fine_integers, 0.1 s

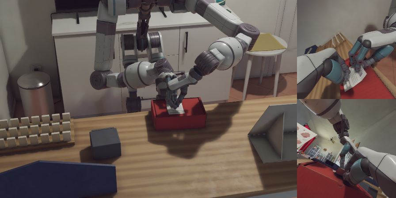R 708 6 883, 82 -7 -57, 56 -12 82, 0, tips 21 49 152, 29 64 154, 6 66 153. L 766 5 890, 1 -5 -100, 6 100 -5, 0, tips 20 -52 152, 31 -66 155, 5 -63 154. Base. Camera 2258 -397 1902, -83 15 -54, 18 98 0
70792,640,88308,17677,15014,8478,0,2128,4856,15184,2948,6354,15377,612,6575,15326,76599,546,88984,942,31292,-834,0,2015,-5205,15219,3053,-6590,15515,543,-6309,15434,0,0,0

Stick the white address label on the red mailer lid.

70842,636,88298,17682,15012,8475,0,2239,5755,14902,2893,5536,15022,625,6349,15223,76573,445,87184,958,31321,-859,0,2052,-5324,15181,3017,-6394,15455,531,-6345,15461,-6,5,-1
